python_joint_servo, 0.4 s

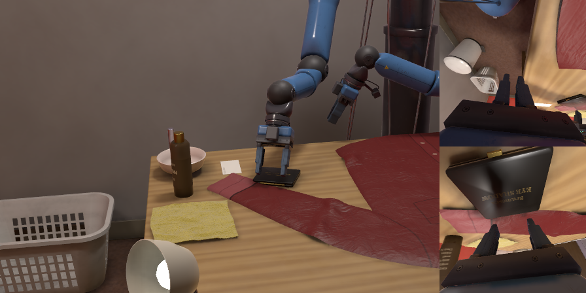R joints -13 25 75 3 -65 -5, 694 -59 48, 54 18 -82, -31 95 0, 60. L joints -57 -13 127 1 -87 -1, 276 -91 68, 25 -40 -88, 85 53 0, 16. Torso joints 645. Camera 2006 816 741, -73 -58 -36, -61 79 -6
right.servo_j([-0.234, 0.435, 1.300, 0.050, -1.127, -0.087])
right.gripper.move(0.060)
left.servo_j([-0.997, -0.224, 2.222, 0.009, -1.512, -0.018])
left.gripper.move(0.016)
torso.move(0.645)

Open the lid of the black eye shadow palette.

right.servo_j([-0.241, 0.523, 1.081, 0.047, -0.995, -0.086])
left.servo_j([-0.997, -0.224, 2.221, 0.010, -1.511, -0.018])
